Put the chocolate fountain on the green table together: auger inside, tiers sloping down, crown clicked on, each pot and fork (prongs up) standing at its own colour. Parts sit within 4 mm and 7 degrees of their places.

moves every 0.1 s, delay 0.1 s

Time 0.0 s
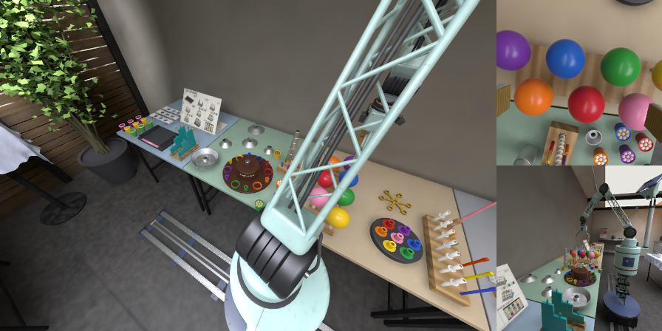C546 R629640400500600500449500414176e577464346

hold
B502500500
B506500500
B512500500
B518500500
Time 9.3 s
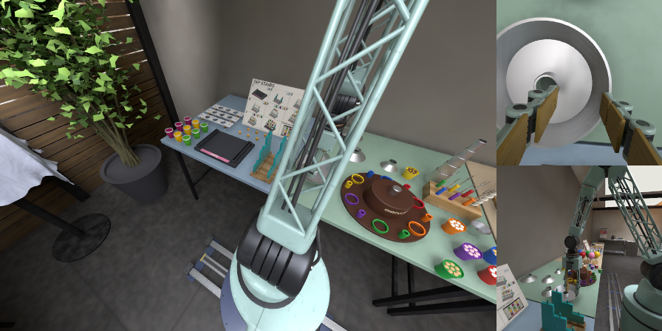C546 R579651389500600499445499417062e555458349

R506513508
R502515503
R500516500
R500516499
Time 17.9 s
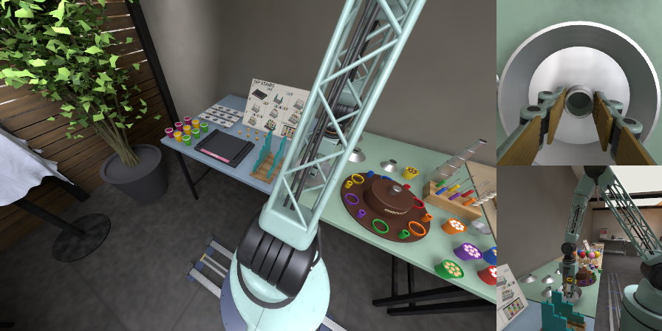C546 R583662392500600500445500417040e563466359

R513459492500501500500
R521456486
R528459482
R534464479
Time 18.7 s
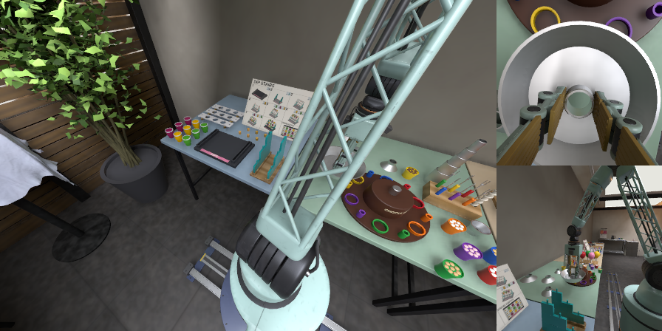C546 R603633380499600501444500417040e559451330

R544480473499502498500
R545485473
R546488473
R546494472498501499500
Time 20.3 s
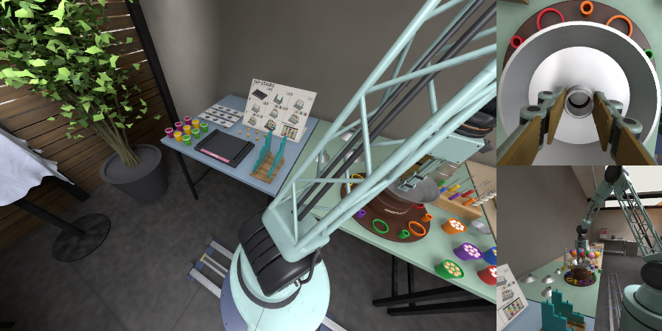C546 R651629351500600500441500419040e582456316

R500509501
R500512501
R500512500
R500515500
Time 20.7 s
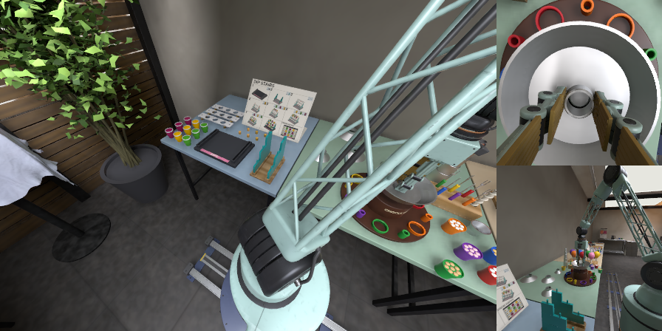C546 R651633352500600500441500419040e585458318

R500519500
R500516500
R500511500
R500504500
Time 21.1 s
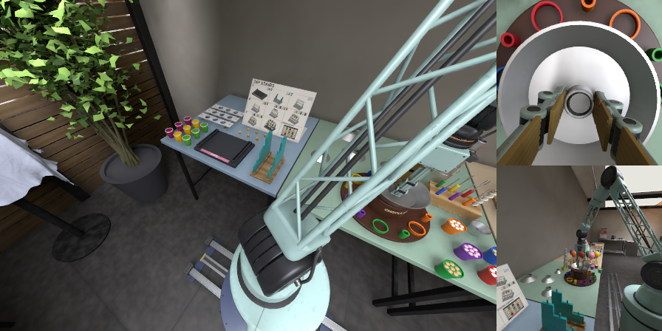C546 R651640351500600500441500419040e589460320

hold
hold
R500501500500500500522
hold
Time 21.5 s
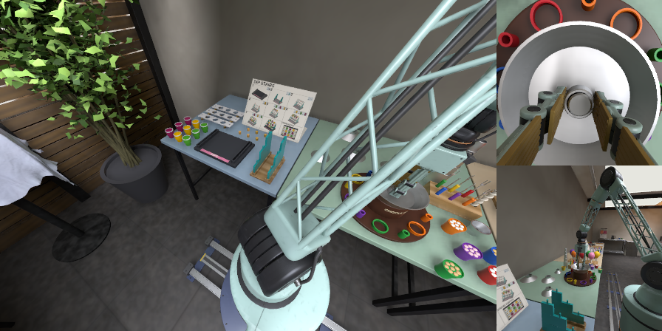C546 R651641352500600500441500419040e590461320

hold
R499500500
hold
hold
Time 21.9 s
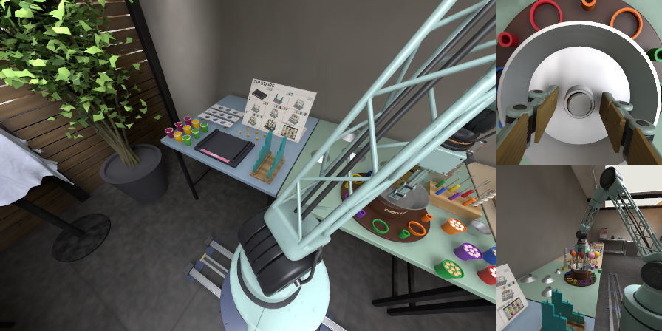C546 R651641352500600500441500419062e590461320

hold
hold
R501492500
R502481500
R509467501
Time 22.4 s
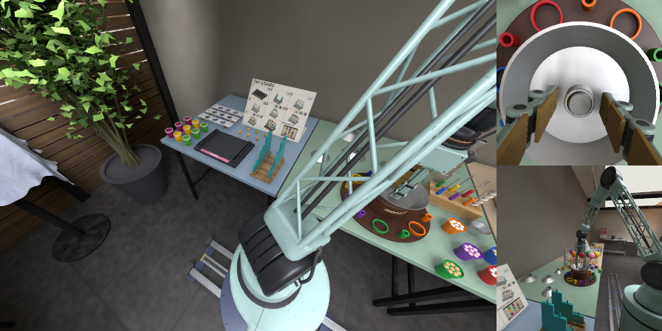C546 R651638352500600500441500419062e587459319

R518460504500501500500
R529457508
R537459513500501500497
R543462516
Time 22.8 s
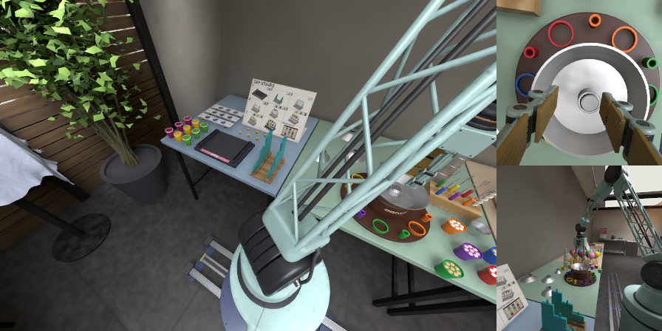C546 R662620355500600500440500420062e583456316

R544464517500501500493
R545467518
R546469518500501500496
R546469519
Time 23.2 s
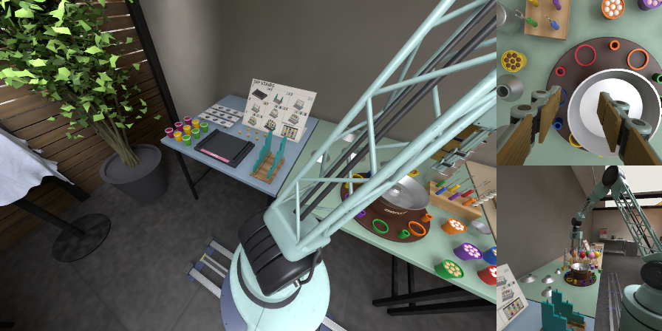C546 R680606362499600500439499421051e590460318

R547470519
R548472520
R550476520500501498500
R552481521
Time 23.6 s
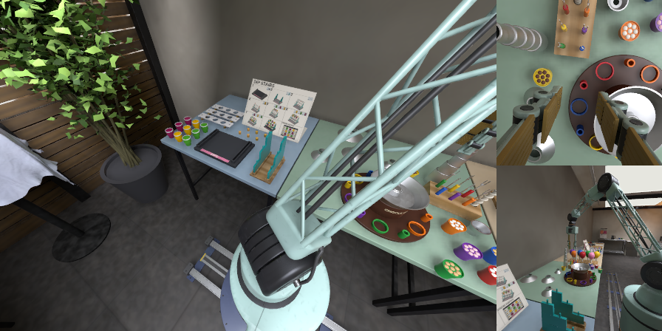C546 R697595369499600499439499421051e597465321

R553486521
R554493520501501499500
R552500520
R545508517501501498500
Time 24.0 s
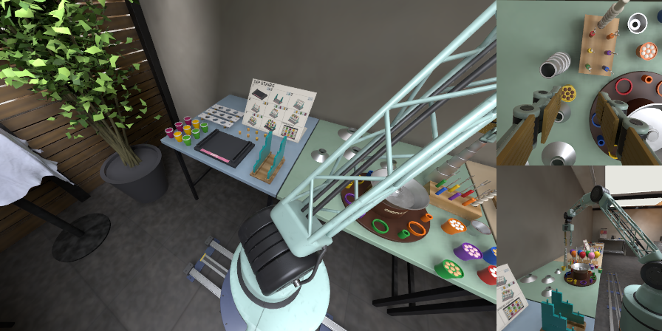C546 R718589377498600499438498422051e612478328

R534513514
R520514508
R509512504
R503507501
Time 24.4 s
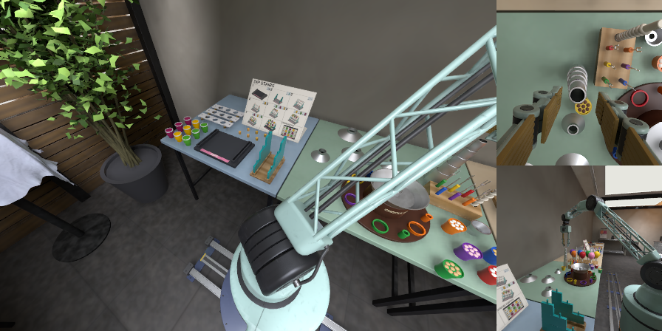C546 R730593382499600499437499422051e624491333

hold
hold
hold
R499508501
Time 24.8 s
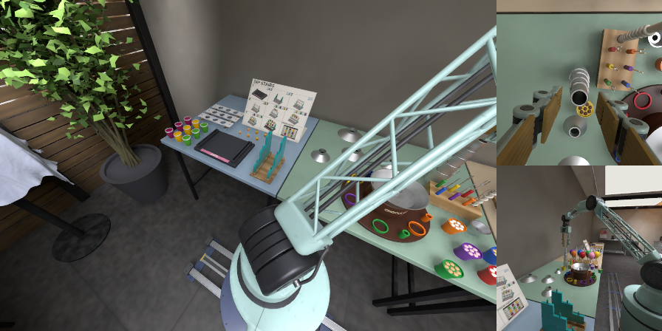C546 R730594382500600500437500422051e625491333

R498517501
R498526501
R499528500
R500524500
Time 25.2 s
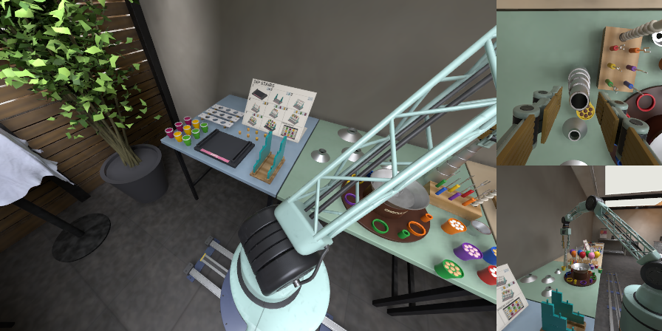C546 R730602382500600500437500422051e625492333

R501515500
R500506500
hold
hold
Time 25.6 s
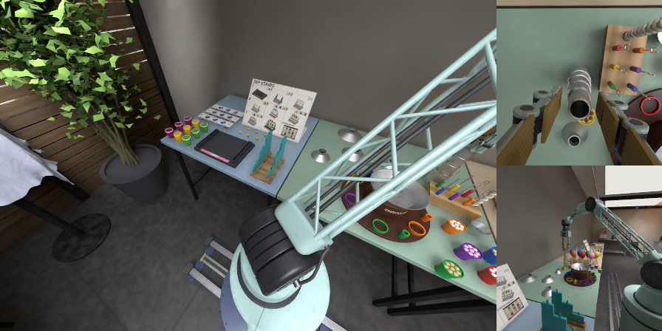C546 R730608382500600500437500422051e626493334

R500499500500500500468
hold
hold
hold
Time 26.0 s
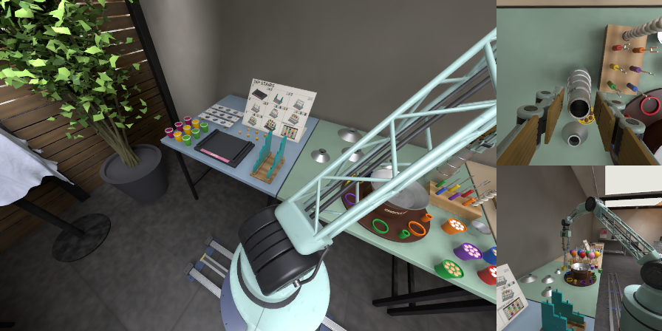C546 R730608382500600500437500422038e626493334

hold
hold
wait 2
R500492501
R499481502500501500500
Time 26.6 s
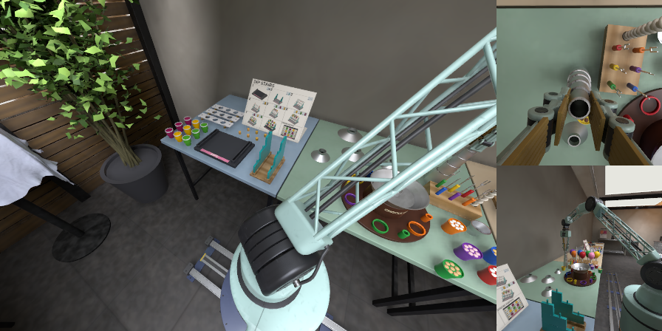C546 R730608382500600500437500422027e626493334

R492465505
R484454508
R473451507
R465455502500501500500
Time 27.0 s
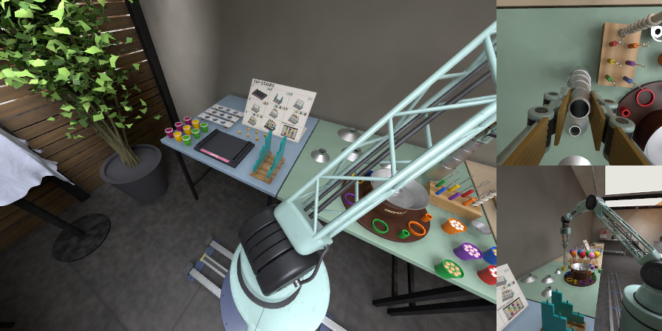C546 R725593384500600500436500423027e619486333

R457462496
R453466491
R452470486
R452473481499501502500
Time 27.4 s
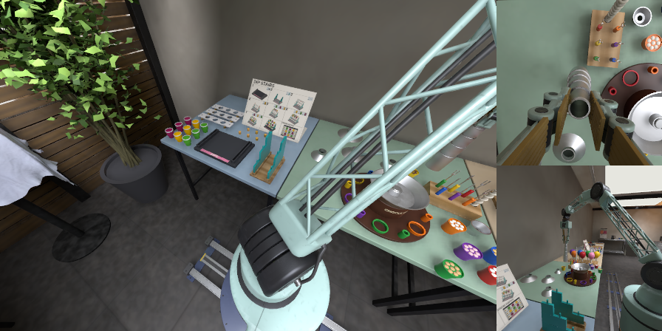C546 R710580383502600500436501423027e605473329

R452476477
R451479474499501502500
R451483472
R451486472499501502500
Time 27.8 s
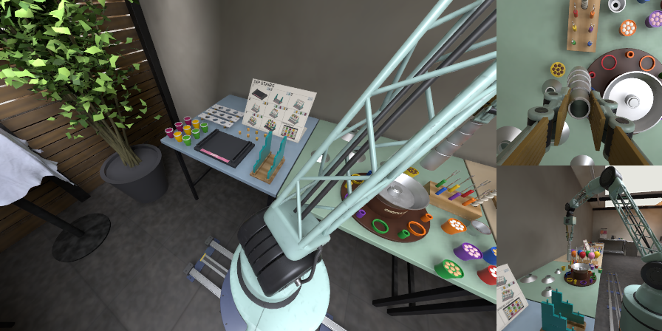C546 R687569373502600501435502424027e581456317

R450491471
R451496471499501502500
R451501470
R454504472
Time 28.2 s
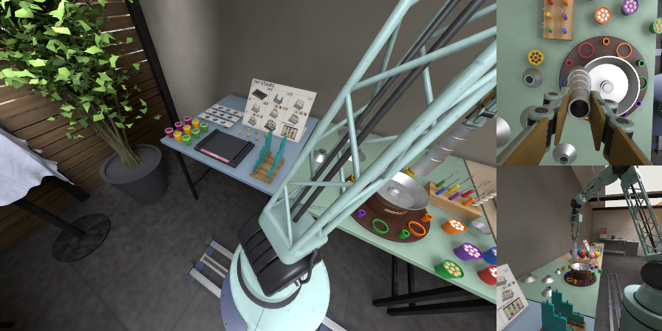C546 R669567363502600501434502425027e567449309

R462509477499501503500
R472512483
R485513490
R493511495
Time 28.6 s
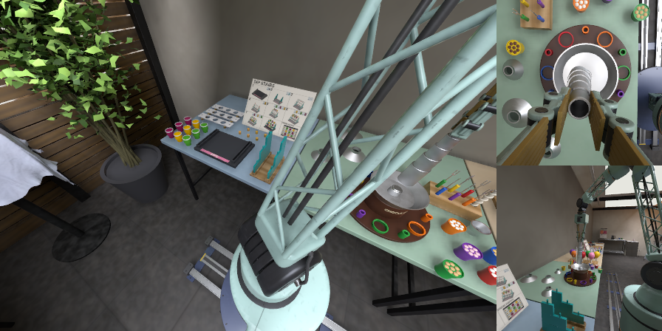C546 R652571352501600501433501426027e553443301

R499506499
hold
hold
R500506501
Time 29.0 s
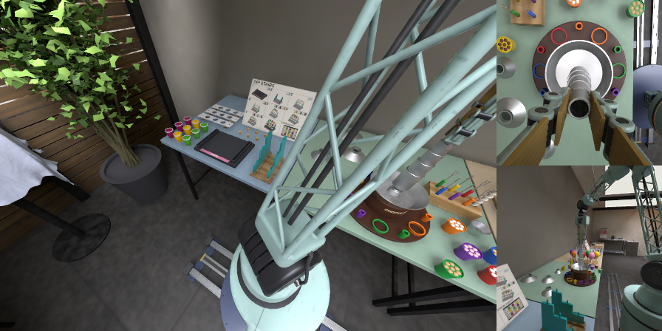C546 R651573352500600500433500426027e554444302

R500512501
R501515500
R500512500
R500514500
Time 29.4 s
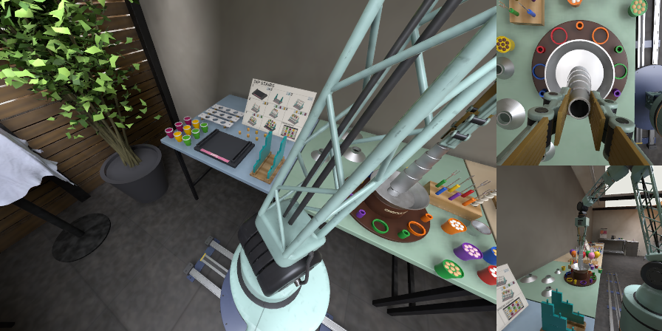C546 R651578352500600500433500426027e556444303

R499515500
R500514500
R500509500
R500505500
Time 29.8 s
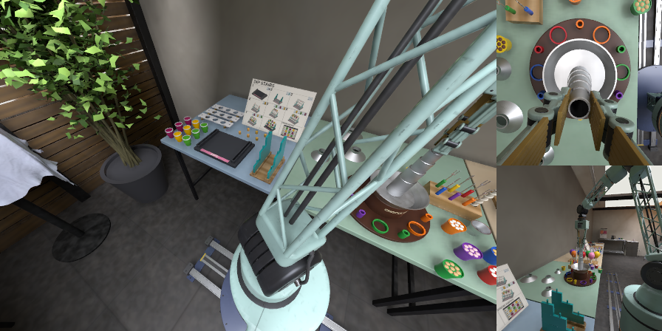C546 R651584352500600500433500426027e558445304

hold
hold
R500500500500500500522
hold
hold
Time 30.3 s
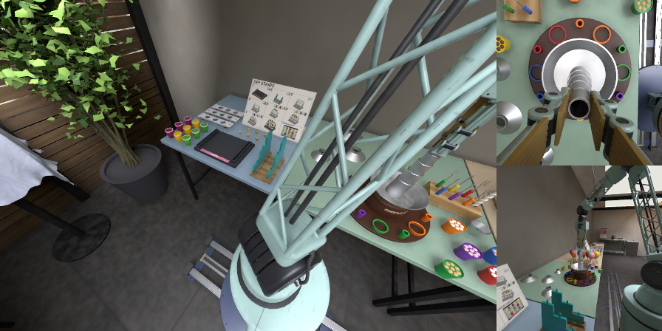C546 R651586352500600500433500426030e559445304

hold
hold
hold
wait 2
R500492500
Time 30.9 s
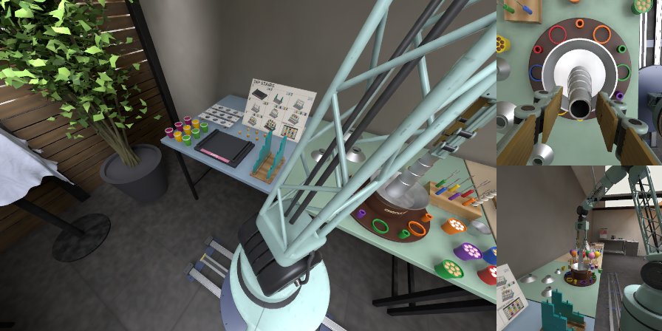C546 R651586352500600500433500426050e559445304

R499485501
R492482506
R485487515
R482496529500501500500
